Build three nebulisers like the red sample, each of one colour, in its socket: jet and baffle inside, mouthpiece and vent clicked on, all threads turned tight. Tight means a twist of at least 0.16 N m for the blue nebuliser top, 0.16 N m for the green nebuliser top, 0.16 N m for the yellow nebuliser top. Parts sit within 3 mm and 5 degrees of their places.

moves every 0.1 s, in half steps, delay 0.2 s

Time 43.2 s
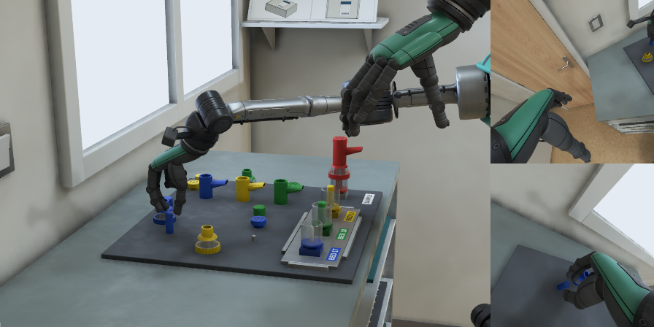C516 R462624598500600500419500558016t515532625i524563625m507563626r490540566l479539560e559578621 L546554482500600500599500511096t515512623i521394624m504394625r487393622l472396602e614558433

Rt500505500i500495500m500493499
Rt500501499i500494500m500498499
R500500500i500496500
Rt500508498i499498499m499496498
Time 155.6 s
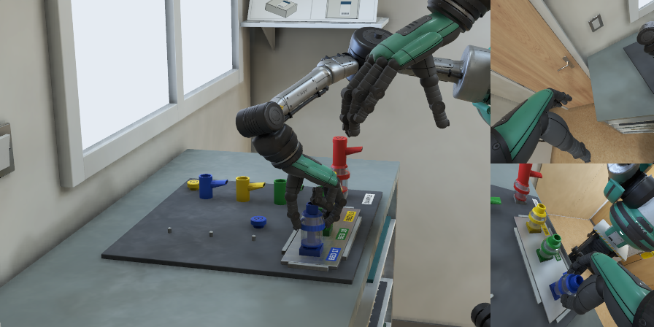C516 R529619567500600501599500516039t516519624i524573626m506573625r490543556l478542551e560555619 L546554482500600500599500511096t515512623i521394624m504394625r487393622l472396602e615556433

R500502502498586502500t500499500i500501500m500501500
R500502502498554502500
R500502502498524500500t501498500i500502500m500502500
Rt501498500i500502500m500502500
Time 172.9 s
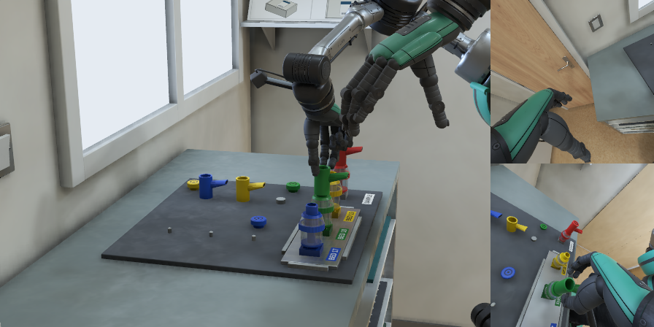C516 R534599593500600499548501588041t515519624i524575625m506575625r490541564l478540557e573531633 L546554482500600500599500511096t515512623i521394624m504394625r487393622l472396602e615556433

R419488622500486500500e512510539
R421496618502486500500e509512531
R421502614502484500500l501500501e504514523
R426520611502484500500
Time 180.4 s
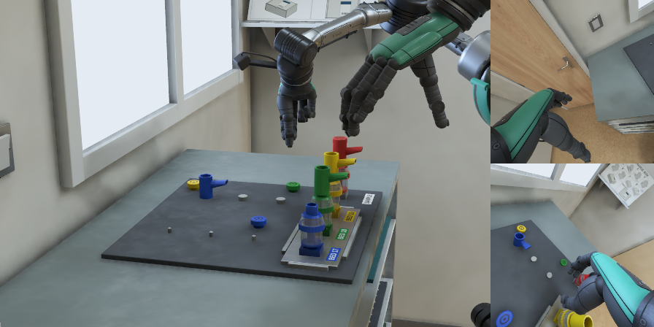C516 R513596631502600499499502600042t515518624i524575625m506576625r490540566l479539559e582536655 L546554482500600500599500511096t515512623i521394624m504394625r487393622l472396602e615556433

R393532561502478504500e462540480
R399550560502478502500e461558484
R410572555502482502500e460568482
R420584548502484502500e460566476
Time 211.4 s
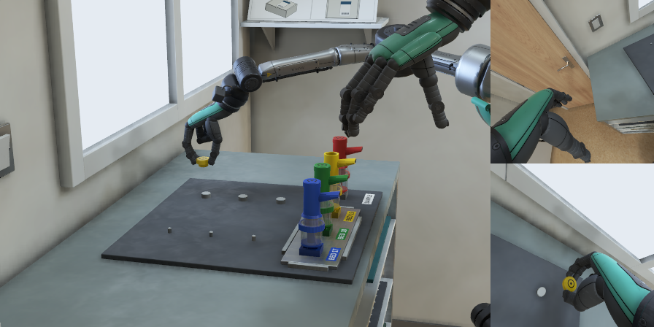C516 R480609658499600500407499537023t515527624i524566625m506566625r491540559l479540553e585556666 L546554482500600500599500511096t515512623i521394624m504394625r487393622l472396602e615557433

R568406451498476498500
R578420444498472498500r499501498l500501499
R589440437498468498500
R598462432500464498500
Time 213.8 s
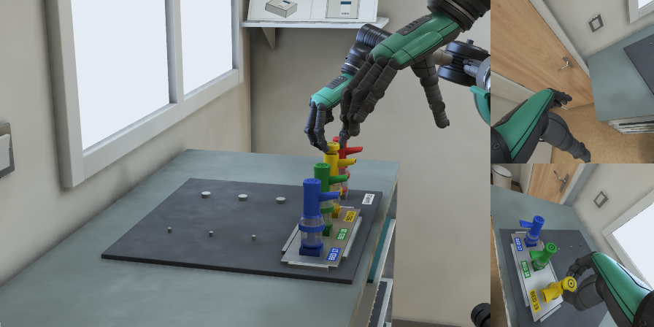C516 R542598615500600499407500462023t515528624i524566625m506566625r490543556l478542551e623569684 L546554482500600500599500511096t515512623i521394624m504394625r487393622l472396602e615557433

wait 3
Rt502521494i498490497m500490497
R500502500t500507498i499496499m500497499
Rt500499500i500501500m500501500
Rt500499500i500501500m500501500
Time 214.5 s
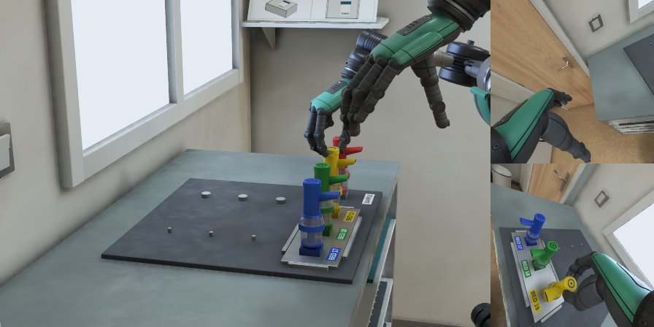C516 R542599615500600499407500462025t515527624i524566625m506567625r490543556l478542551e623569684 L546554482500600500599500511096t515512623i521394624m504394625r487393622l472396602e615557433

Rt500499500i500502500m500502500
Rt500498500i500502500m500502500
Rt500495500i500506500m500506500r500499501l500499501
R500496500t500494500m500506500r500499502
R500486500t500496500m500504500r500498506l500499504
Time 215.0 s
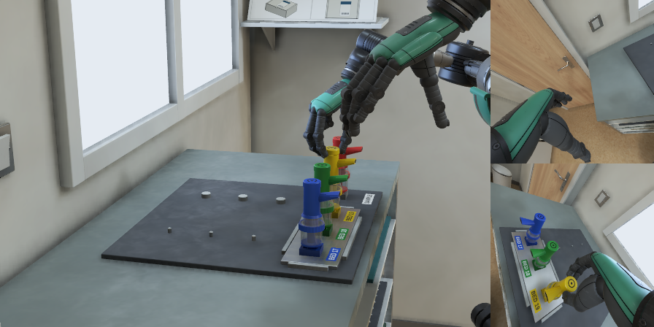C516 R542600615500600499407500462031t515523624i524570625m506570625r490543556l478542551e623569684 L546554482500600500599500511096t515512623i521394624m504394625r487393622l472396602e615557433

R500478500t500506500i500495500m500495500r500498509l501498508
R500474500t500506500i500495500m500495500
R502478500i499495500m500495500
R502488502502500500500t500504500i499495500m500495500
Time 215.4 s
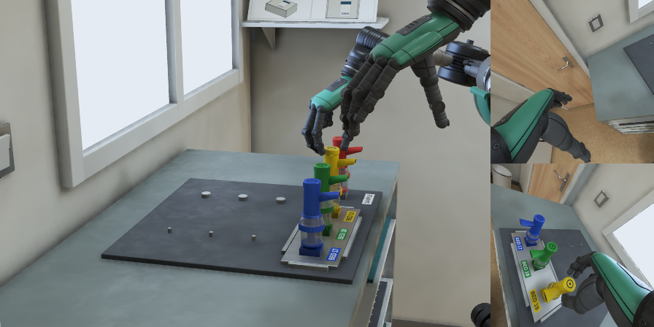C516 R542596615500600499407500462030t515525624i524569625m506570625r490540565l479539558e623568684 L546554482500600500599500511096t515512623i521394624m504394625r487393622l472396602e615557433

R502496502t500504500i500495500m500495500
Rt500504500i500495500m500495500
Rt500504500i500495500m500495500
Rt500504500i500495500m500495500
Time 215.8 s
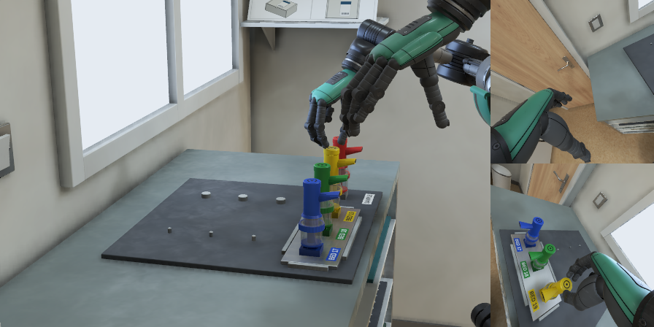C516 R542595615500600500407500462021t515528624i524564625m506565625r490540566l479539559e622568684 L546554482500600500599500511096t515512623i521394624m504394625r487393622l472396602e615557433

Rt500504500i500495500m500495500
Rt500504500i500494500m500495500
R502502500t500504500i500494500m500495500
R502512500t500504500i500494500m500495500
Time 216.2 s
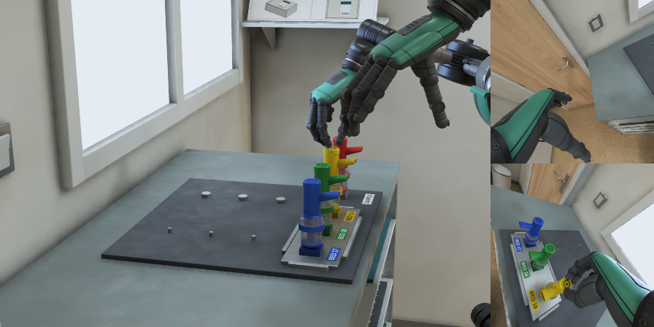C516 R542595615500600500407500462010t515533624i524558626m506559625r490540566l479539559e622568684 L546554482500600500599500511096t515512623i521394624m504394625r487393622l472396602e615557433

R500522500t500504500i500495500m500495500
R498526500t500504500m500496500
R500536500t500505500
R498544502t500505500
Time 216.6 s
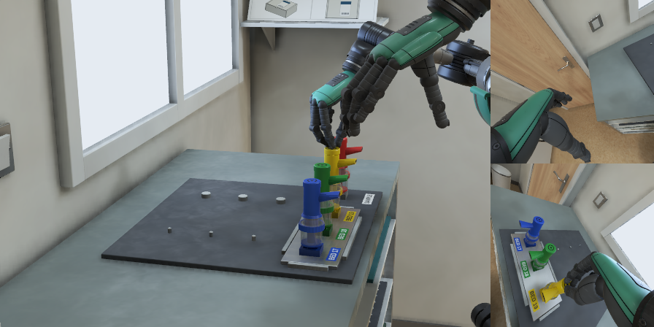C516 R542596615499600499407499462000t515537625i523550625m506552625r490540566l479539559e623569684 L546554482500600500599500511096t515512623i521394624m504394625r487393622l472396602e615556433

R496544504t500509497i499498499m500497499
Rt502516493i498491496m499492496r500500497l500500498
Rt503524489i496487494m499488494
R498542504t503527487i496486493m499488493r500500497l501500497
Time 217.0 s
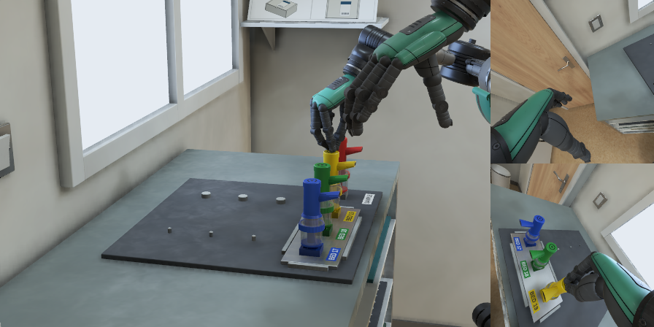C516 R543597615498600499407498462000t515541624i524551626m506550625r490540566l479539559e623569684 L547554482500600500599500511096t515512623i521394624m504394625r487393622l472396602e615556433

Rm499490494r500500497
Rl501501498
Rr500500497l500501498
Ri496489495
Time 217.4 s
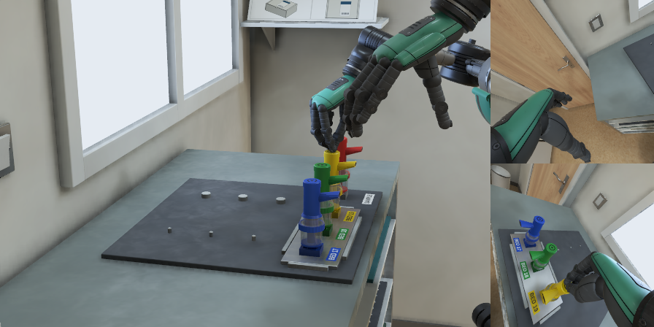C516 R542597614498600499407498462000t515543623i524548625m506547624r490540561l479539556e623569684 L547554482500600500599500511096t515512623i521394624m504394625r487393622l472396602e615557433

R500520504503500494500t502515493i498496498m500499498r500500499
R502492504t500491501i501514502m501518502r500500502l501499502
R517452510t500470502i503530502m502533502r500501505l500499504
R540410516t499465502i501528501m501528502
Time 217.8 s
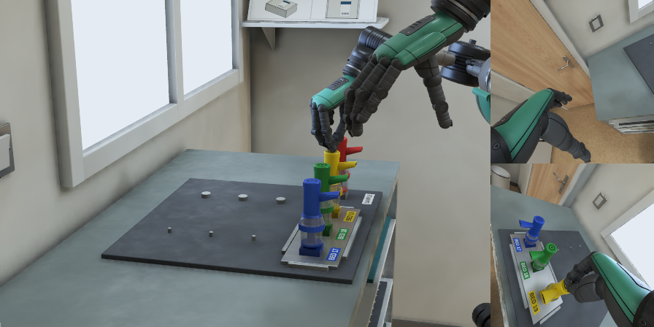C516 R542597615500600499407500462000t516544622i524552625m506551624r490540560l479540555e623569684 L546554482500600500599500511096t515512623i521394624m504394625r487393622l472396602e615557433

R574396522i499522499m499521500r500501503l500500503
R596408526t500489499r500500502
R590432526i499505499e536530500
R568452521l500500501
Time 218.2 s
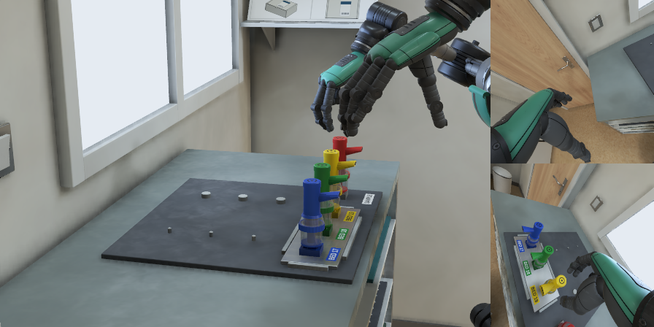C516 R554580619499600500407500463057t515510625i524582626m507583626r490541565l479539559e628570684 L546554482500600500599500511096t515512623i521394624m504394625r487393622l472396602e615557433

R537472512
hold
hold
hold
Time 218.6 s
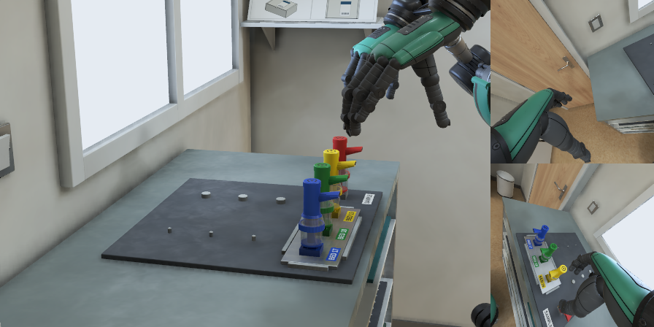C516 R564573622500600500407500463060t515509624i524584625m506584625r490541566l479539560e631573684 L546554483500600500599500511096t515512623i521394624m504394625r487393622l472396602e615557433

hold
hold
hold
hold
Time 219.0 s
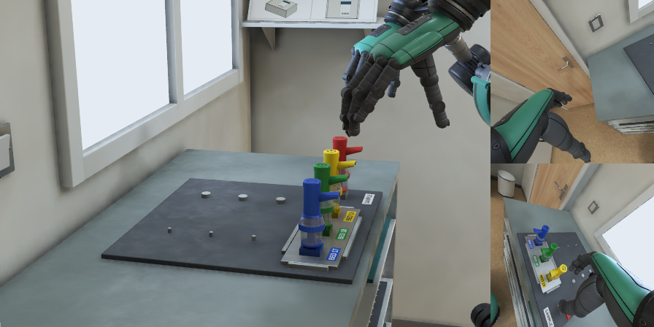C516 R564573622500600500407500463060t515509624i524584625m506585625r490541566l479539560e631573684 L546554482500600500599500511096t515512623i521394624m504394625r487393622l472396602e615557433

hold
hold
hold
hold
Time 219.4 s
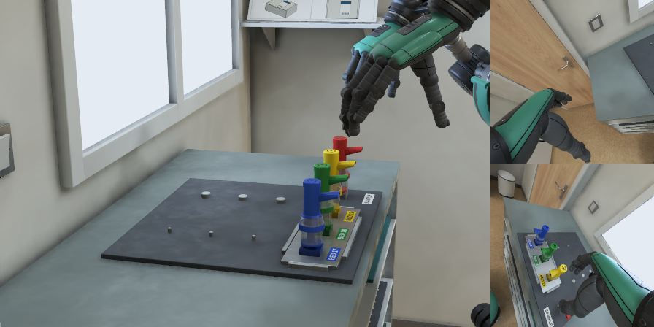C516 R564573622500600500407500463060t515509624i524584625m506585625r490541566l479539560e631573684 L546554482500600500599500511096t515512623i521394624m504394625r487393622l472396602e615557433

hold
hold
hold
hold
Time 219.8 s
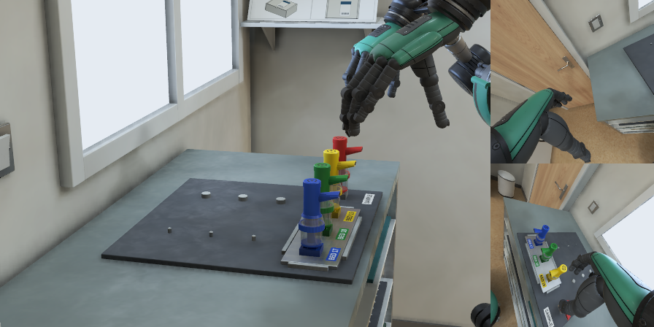C516 R564573622500600500407500463060t515509624i524584625m506585625r490541566l479539560e631573684 L546554482500600500599500511096t515512623i521394624m504394625r487393622l472396602e615557433

done
